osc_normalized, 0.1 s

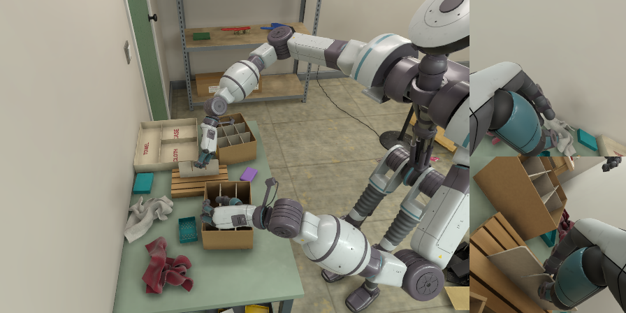R 667 -496 106, 46 -11 -88, 41 91 10, 2, tips 22 45 153, 30 68 155, 6 67 155. L 780 -123 289, -2 -89 -46, -100 2 0, 17, tips 22 -40 153, 29 -77 155, 5 -77 155. Base. Camera 1051 493 1084, -36 -65 -67, -87 50 -1

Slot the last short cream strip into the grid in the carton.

[0.000, 0.000, 0.000, 0.000, 0.000, 0.000, 1.00, 0.003, 0.037, -0.014, 0.000, -0.011, -0.012, 0.000, -0.002, -0.007, 0.000, 0.000, 0.000, 0.000, 0.000, 0.000, 0.71, 0.000, 0.000, 0.000, 0.000, 0.000, 0.000, 0.000, 0.000, 0.000, 0.000, 0.000, 0.000]
